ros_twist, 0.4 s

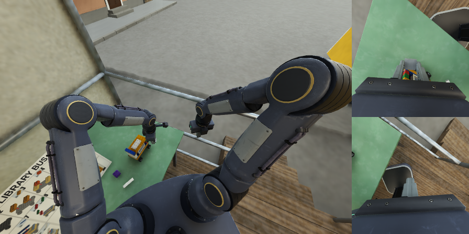R 329 -263 201, 0 0 -100, -12 -99 0, 0. L 443 -20 103, 1 0 -100, -96 27 -1, 31. Base. Camera 44 -27 805, 58 -21 -79, -34 -94 0

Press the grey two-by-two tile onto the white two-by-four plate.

right_twist: {linear: {x: 0.000, y: 0.000, z: 0.000}, angular: {x: 0.00, y: 0.00, z: 0.00}}
right_gripper: {position: 0.000}
left_twist: {linear: {x: 0.017, y: 0.125, z: 0.106}, angular: {x: -0.01, y: 0.00, z: 1.42}}
left_gripper: {position: 0.000}
cmd_vel: {linear: {x: 0.000, y: 0.000}, angular: {z: 0.000}}
